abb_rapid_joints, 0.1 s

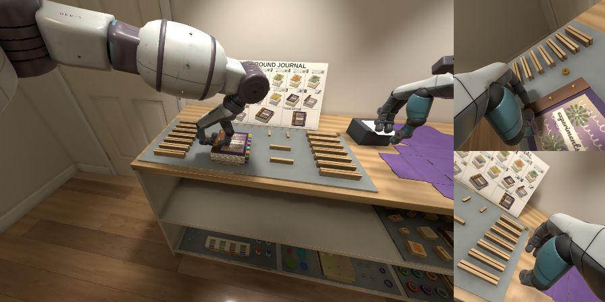R joints 150 70 -100 113 -104 71 -133, 742 -351 173, 0 0 -100, 100 0 0, 40, tips 22 28 153, 30 88 154, 6 88 154. L joints 149 28 -116 100 95 -104 158, 737 146 60, 0 -5 -100, 5 -100 5, 4, tips 24 -39 133, 27 -74 135, 9 -54 91. Torso joints 270. Base. Camera 266 16 412, 78 15 -61, 18 -98 0
T_ROB_R: MoveAbsJ [149.5,69.9,-99.8,113.5,-104.3,71.0,-133.4], vmax, fine, tool0;
T_ROB_R: g_MoveTo 39.9;
T_ROB_R: Set_thumb [21.7,27.6,152.6];
T_ROB_R: Set_index [30.1,88.1,154.2];
T_ROB_R: Set_middle [6.3,87.6,154.3];
T_ROB_L: MoveAbsJ [149.1,28.3,-116.0,100.4,95.0,-104.3,157.7], vmax, fine, tool0;
T_ROB_L: g_MoveTo 4.1;
T_ROB_L: Set_thumb [24.2,-39.4,132.6];
T_ROB_L: Set_index [26.8,-74.0,134.7];
T_ROB_L: Set_middle [8.7,-53.9,90.8];
Set_torso [270.4];
Set_base [0.0,0.0,0.0];

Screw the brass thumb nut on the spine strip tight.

T_ROB_R: MoveAbsJ [149.5,69.9,-99.9,113.5,-104.3,71.0,-133.3], vmax, fine, tool0;
T_ROB_R: Set_thumb [21.8,27.7,152.6];
T_ROB_R: Set_index [30.1,88.0,154.2];
T_ROB_R: Set_middle [6.3,87.7,154.3];
T_ROB_L: MoveAbsJ [150.2,30.6,-116.5,105.4,87.4,-100.2,145.3], vmax, fine, tool0;
T_ROB_L: g_MoveTo 0.0;
T_ROB_L: Set_thumb [24.2,-45.4,130.6];
T_ROB_L: Set_index [27.8,-67.0,132.7];
T_ROB_L: Set_middle [8.7,-53.9,86.8];
Set_base [0.2,-0.2,0.0];
